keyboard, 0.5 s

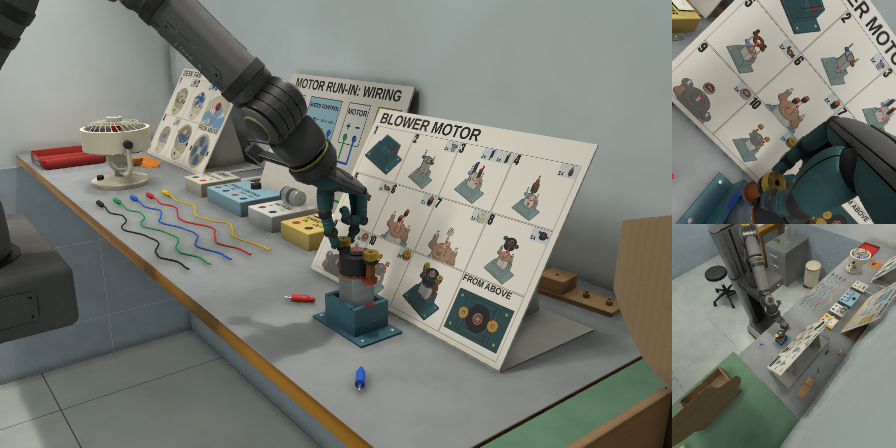R 9 289 845, 2 100 0, 83 -1 56, 8, tips 10 25 105, 14 52 105, 5 38 58. Base. Camera 411, 0 30 95, 100 1 0

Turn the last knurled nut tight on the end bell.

> z7 thumb -4 -15 3 index 1 14 3
